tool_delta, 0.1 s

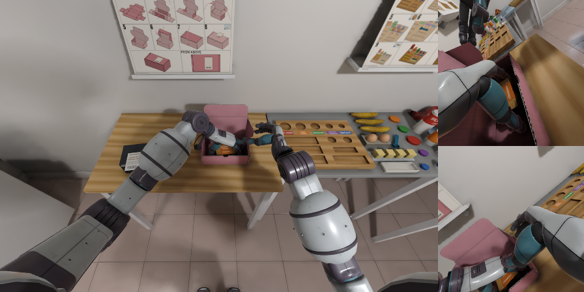R 140 545 491, -70 47 54, 64 8 76, 71, tips 21 13 154, 28 112 154, 7 97 154. L 30 699 504, 2 100 7, -99 3 -10, 119, tips 23 13 151, 30 -130 154, 6 -131 154. Base. Head 0 52. Camera 718, 0 79 62, 100 0 0

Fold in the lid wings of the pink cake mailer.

R496505492503497497509t500494500i501498501m499512501 L502501509500501500489t501495501i500500500m501505501 B500500500 E499500
